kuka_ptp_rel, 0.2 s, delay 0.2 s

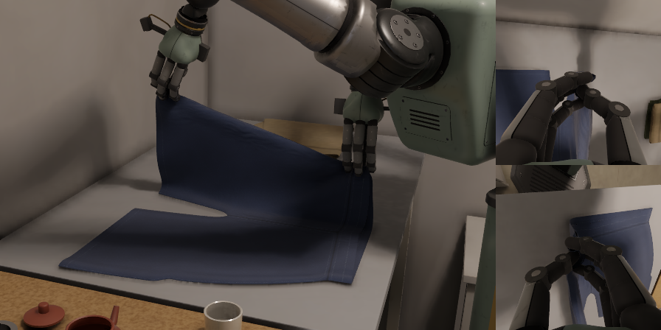R joints 116 2 -99 134 -51 12 107, 214 84 903, -17 20 -96, -46 85 26, 2, tips 0 -8 143, 23 -8 140, 0 12 148, -23 -4 144. L joints 137 51 -123 118 -74 4 -90, 557 300 1019, 41 7 -91, 43 -89 12, 0, tips 0 6 144, 23 9 140, 0 -10 147, -23 5 143. Torso joints 641. Base. Camera -533 1074 1311, 70 -64 -32, -67 -74 3

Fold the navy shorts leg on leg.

R: PTP_REL {A1 0.02, A2 -0.08, A3 0.03, A4 -0.02, A5 -0.01, A6 0.00, A7 0.07}
R: GRIP(0.0)
L: PTP_REL {A1 0.03, A2 0.09, A3 0.01, A4 0.06, A5 -0.02, A6 -0.01, A7 -0.02}
